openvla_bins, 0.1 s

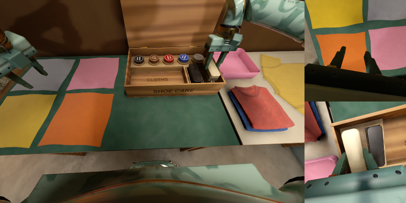R 274 -164 468, 1 67 74, -100 4 -3, 41. L -391 -77 338, -21 44 88, 31 -82 48, 50. Base. Head -3 60. Camera 1196, 0 -50 -87

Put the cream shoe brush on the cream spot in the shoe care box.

128 129 129 128 128 128 75 128 128 128 128 128 128 115 128 128 128 128 128
